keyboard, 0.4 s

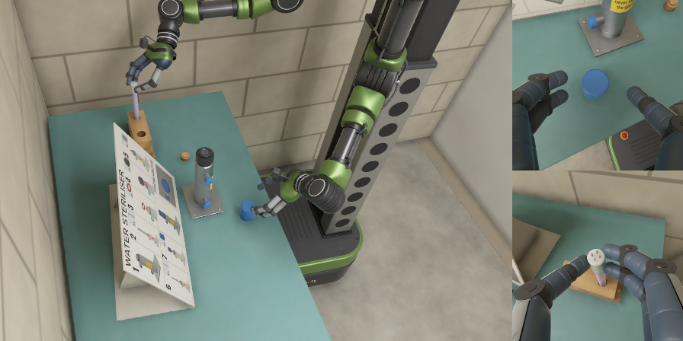R -240 962 1059, -59 63 -49, -64 0 77, 12, tips 0 -16 145, 12 13 146, -12 13 146. L 142 1076 765, -67 73 10, 14 -1 99, 64, tips 0 41 145, 12 -40 146, -12 -40 147. Camera 1174, 9 78 62, 99 -12 0

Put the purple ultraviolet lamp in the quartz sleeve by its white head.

R> d1 r53 s1 x12 index 0 -2 -1
